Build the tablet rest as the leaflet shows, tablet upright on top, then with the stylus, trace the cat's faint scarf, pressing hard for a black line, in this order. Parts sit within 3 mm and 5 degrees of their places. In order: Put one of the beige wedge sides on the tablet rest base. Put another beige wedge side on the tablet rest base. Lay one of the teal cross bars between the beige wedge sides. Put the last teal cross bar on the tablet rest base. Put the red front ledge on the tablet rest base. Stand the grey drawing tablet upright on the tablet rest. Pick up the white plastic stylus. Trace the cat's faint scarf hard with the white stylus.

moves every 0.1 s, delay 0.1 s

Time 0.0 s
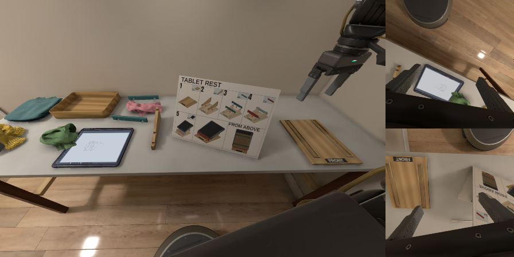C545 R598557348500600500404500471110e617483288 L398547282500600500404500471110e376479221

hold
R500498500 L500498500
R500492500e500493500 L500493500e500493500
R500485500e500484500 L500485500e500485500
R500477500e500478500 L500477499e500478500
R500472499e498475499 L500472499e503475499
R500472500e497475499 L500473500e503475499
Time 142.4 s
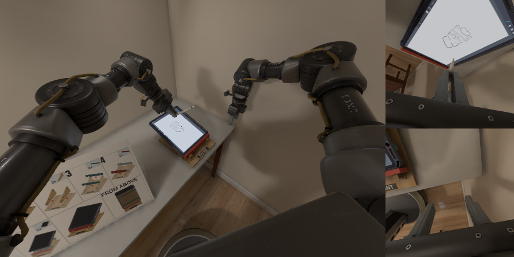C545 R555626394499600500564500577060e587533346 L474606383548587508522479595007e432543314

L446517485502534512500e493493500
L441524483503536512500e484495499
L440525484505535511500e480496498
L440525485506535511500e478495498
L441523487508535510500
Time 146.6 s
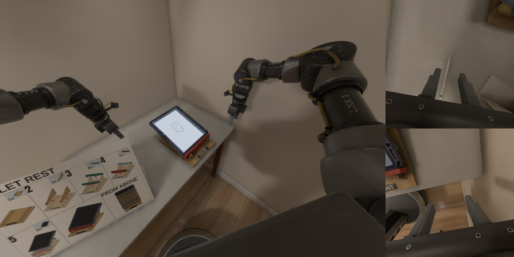C545 R555626394500600500564500577060e587533346 L401627367513598516576500435035e383538297

hold
hold
hold
hold
hold
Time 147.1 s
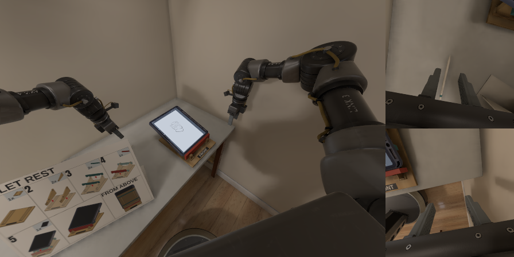C545 R555626394499600500564500577060e587533346 L401627367513598516576500435035e383538297

done
